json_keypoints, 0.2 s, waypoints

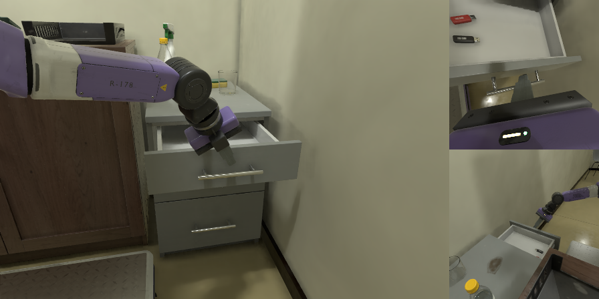R 598 128 66, 44 40 -80, 88 0 48, 0. Camera 440 -471 367, 21 89 -41, 97 -23 2
{"arm": {"points": [546.2, 79.7, 162.8, 589.7, 128.3, 61.5, 607.3, 128.3, 71.0]}}

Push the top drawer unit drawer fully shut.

{"arm": {"points": [543.9, 111.4, 163.1, 586.3, 160.0, 61.4, 604.7, 160.0, 71.2]}}
